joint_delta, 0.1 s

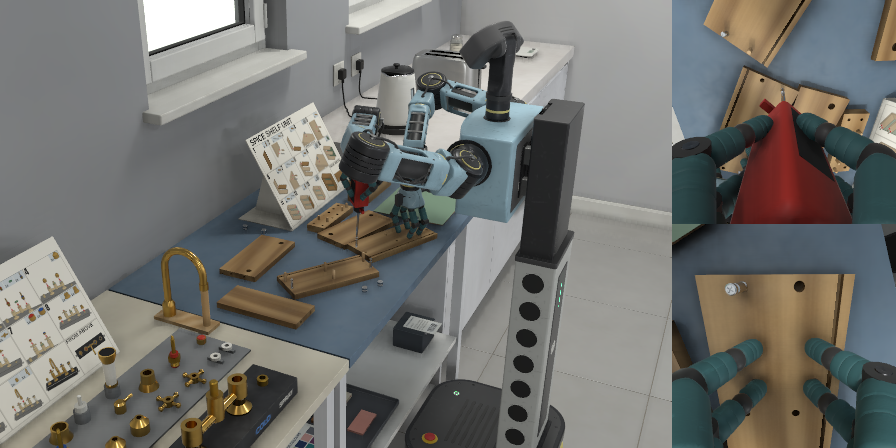R joints 99 19 -114 125 -95 68 131, 289 -23 851, 0 0 -100, -90 43 0, 31, tips 18 -23 131, 19 23 131, -19 24 131, -19 -22 131. L joints 125 57 -109 132 -74 75 72, 369 142 1020, 13 -15 -98, 99 1 13, 15, tips 21 16 129, 19 -15 129, -19 -16 129, -19 19 131. Torso joints 670. Base. Camera -466 1940 1869, 41 -81 -43, -89 -45 0

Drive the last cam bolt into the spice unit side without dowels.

R497498496497495498501499t500500500i500498501m500499500r500500501 L499499500499500500499485t497476488i499538476m499537476r500459474 B500500500
